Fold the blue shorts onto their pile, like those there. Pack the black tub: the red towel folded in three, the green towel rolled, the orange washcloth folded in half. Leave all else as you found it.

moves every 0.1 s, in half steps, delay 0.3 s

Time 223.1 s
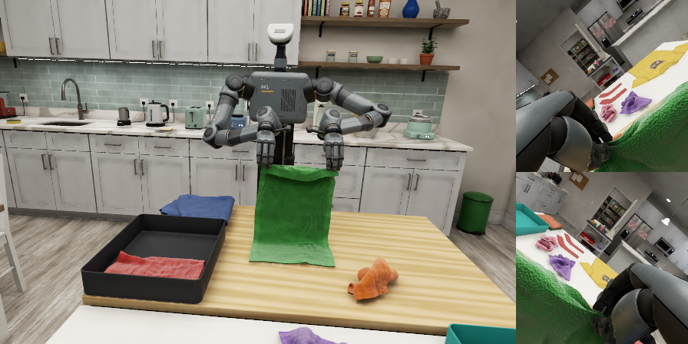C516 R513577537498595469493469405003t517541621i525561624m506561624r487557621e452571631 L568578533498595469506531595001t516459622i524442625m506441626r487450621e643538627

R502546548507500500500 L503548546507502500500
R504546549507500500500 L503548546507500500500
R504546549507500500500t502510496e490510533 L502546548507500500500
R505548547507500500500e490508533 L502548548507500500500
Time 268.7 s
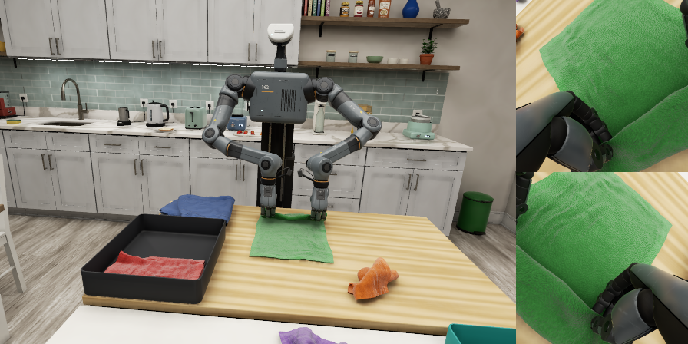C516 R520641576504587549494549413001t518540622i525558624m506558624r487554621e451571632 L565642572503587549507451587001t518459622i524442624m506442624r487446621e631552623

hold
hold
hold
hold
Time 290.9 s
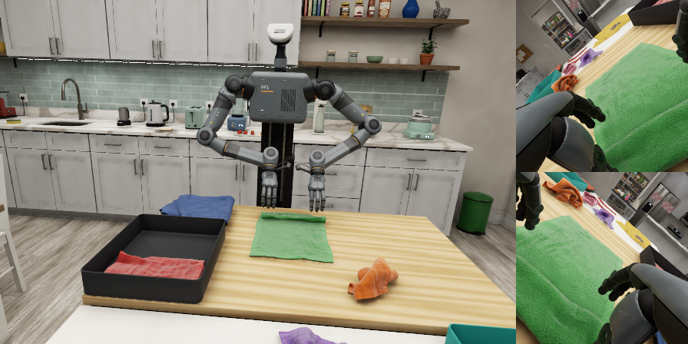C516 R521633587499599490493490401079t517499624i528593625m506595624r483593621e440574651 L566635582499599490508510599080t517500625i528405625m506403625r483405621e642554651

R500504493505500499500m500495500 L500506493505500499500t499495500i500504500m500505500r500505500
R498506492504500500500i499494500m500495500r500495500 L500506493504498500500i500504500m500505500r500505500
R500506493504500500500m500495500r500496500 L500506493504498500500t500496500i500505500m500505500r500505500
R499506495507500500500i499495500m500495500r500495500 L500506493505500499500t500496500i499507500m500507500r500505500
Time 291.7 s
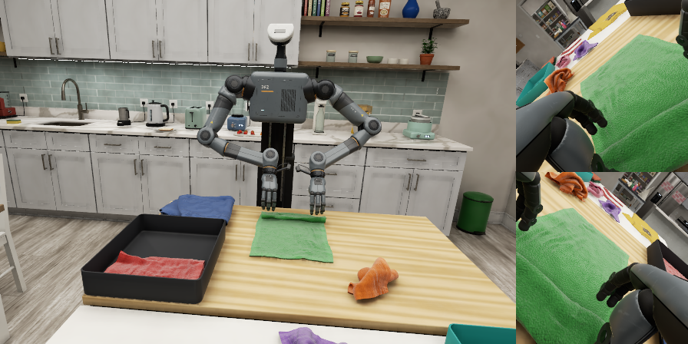C516 R521635585500600498493498400075t517491623i527581625m506584624r484582621e441574649 L566637580500600497507503600059t517491624i527416625m506416625r484417621e641555647

R501512491507500500500i500495500m500495500r500495500 L501510491507500500500t500496500i500505500m500505500r500505500
R499512490507500500500i500495500m500495500r500495500 L499514490508500498500t500494500i500505500m500505500r500505500
R499512490508500498500i500496500m500495500r500495500 L498514492510500499500t500496500i499505500m500505500r500505500
R498512492508500498500i500496500m500495500r500496500 L498512492509500501500t500496500i499505500m500505500r500505500
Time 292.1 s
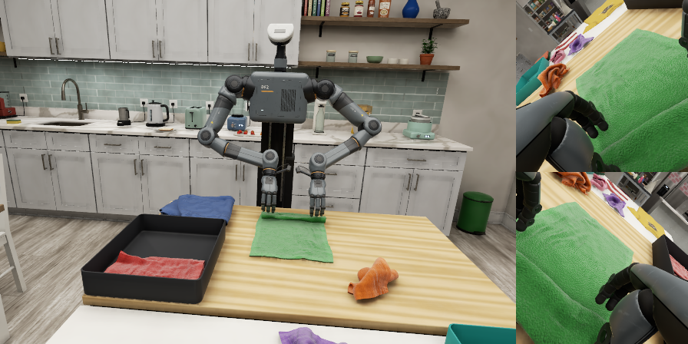C516 R521638583500600504493504400068t517491623i526574625m506577624r485575621e442574647 L566639578500600503507497600045t517484624i526423625m506422625r485424621e640555643

R500510493507500500500t500502500i500500501m500498500 L501510494507500500500t500496500i500505500m500505500
R500508496504500500500t500508502i500498500 L500506496t500496500m500504500
Rt500503500i500499500m500498500 Lm500501500
Rt500507500 Lt500492498i500505499m500502499
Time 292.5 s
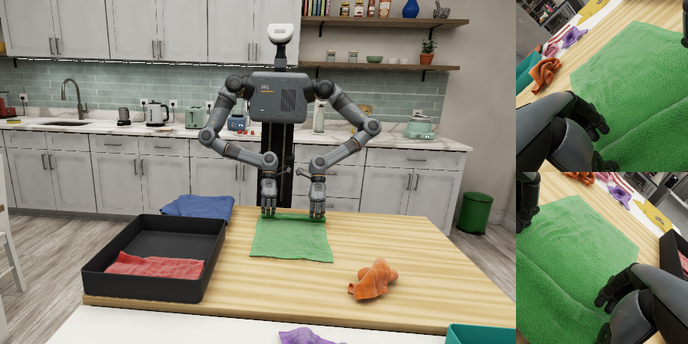C516 R520640581501600510493510401062t517492623i526570625m506571624r485570621e443574645 L565642576501600510507490599034t517479624i526429625m506429625r485430621e638556640

Rt500509499 L500500500t500498500i500501500m500501500
Rt500510499 Li500499500
Rt500510500
Rt499512500
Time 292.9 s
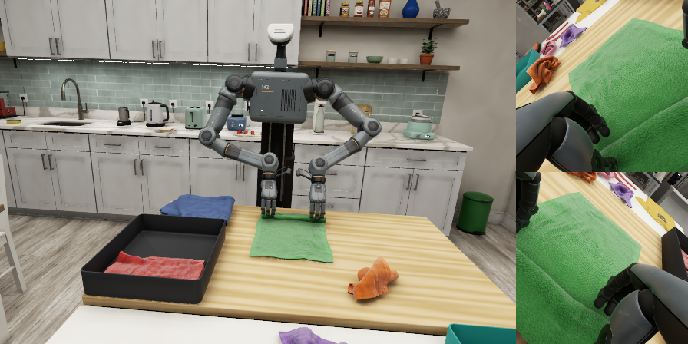C516 R521641581501599510493510401052t517501624i526569625m506569624r485570621e444574645 L565642576501599510507490599025t517473623i525433624m506431624r485431621e638556640

Rt499514500
R500502500t500514500 L500502500
R500506500t501506499i500496499m500498499 L500506500
R500512500t501510498i499493498m500496499 L502512501
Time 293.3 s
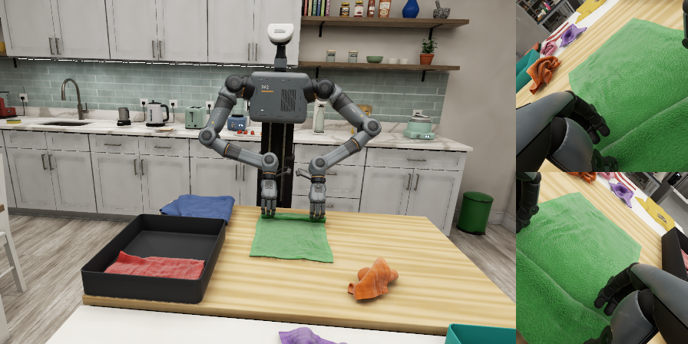C516 R521641581501599510493510401038t517515624i526569625m506569624r485570621e444574645 L565642576501599510507490599028t517475624i526431625m506431625r485431621e638556640

R499516502t500501500i500499500m500501500 L502516501502500501500
R499516502t500506499i500499500m500500501e503498495 L500516500
R500514500t499499501i500504501m500502501 L500514500
R498510499 L500510500
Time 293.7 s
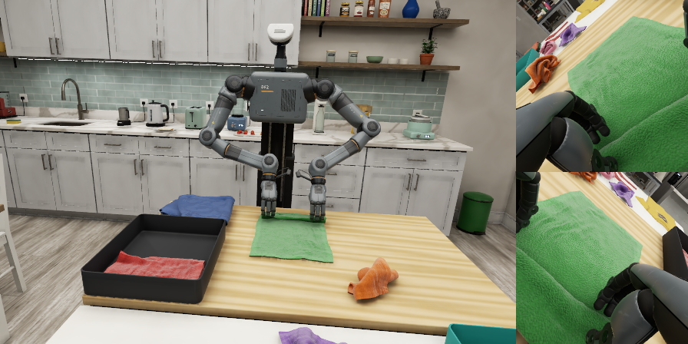C516 R521643581501599510493510401024t517526623i525565624m506567624r485570621e444575645 L566645576501599511507489599028t517475624i526431625m506431625r485431621e637557640

R500508500 L500508500
hold
Ri500501500
L500500500
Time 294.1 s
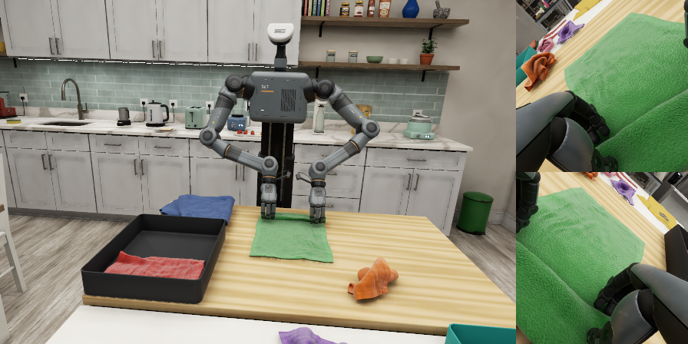C516 R521646581501599510493510401027t517525623i525568625m506569625r485570621e444574645 L566647576500599511507489599028t517475624i526431625m506431625r485431621e636558640

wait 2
R499502502t500501500r500497500 Lt500499500r500503500
Rt501505499i500498500m500499500r501494500 L501500503t500495499i500502500m500501500r501506500
Rt501511498i500495499m500497499 L501502503t500497500m500502500r500502500
R501500503t501515496i499492498m500495498r500496500 L501502503t500497500m500501500r500504500
R500502504t501513496i499493498 Lt501493498i500504499m500502499
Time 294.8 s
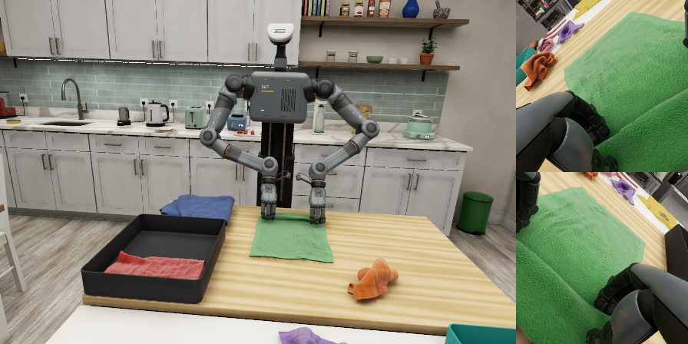C516 R521646581501599510493510401027t517525624i526569625m506569625r486568621e445574645 L566647576500599511507489599027t517475624i526431625m506431625r486432621e636558640

R500502504i500495499m500496500r500498500 L499500502t501487496i499508498m500504499r500504500
Rt501504499i500496499r500498500 L501502503t501486496i499508498m500505499
R501500503t500503500m500498500r500498500 L500502504
R500502504t500503500i500497500m500498500r500498500 Li500504499m500503499r500502500
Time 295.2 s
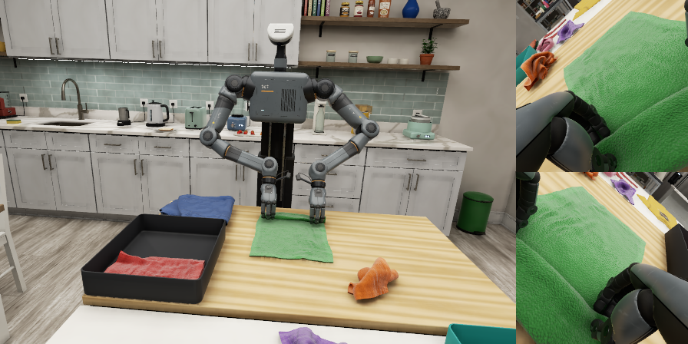C516 R521646582501599510493510401007t518540620i525562623m506564623r486563621e444574645 L566648577501599511507489599018t517469623i525435624m506433624r486437621e636558641

Rt500503500i500496500m500497500r500498500 Lt501495499
R501500503t500503499r500497500 L501500503t501495499m500503500r500502500
R501500503t500504499i500495499m500497499r500497500 Li500504500
Rt500505499i500495499m500497499r500497500 L501502503t501494498i500505499r500502500
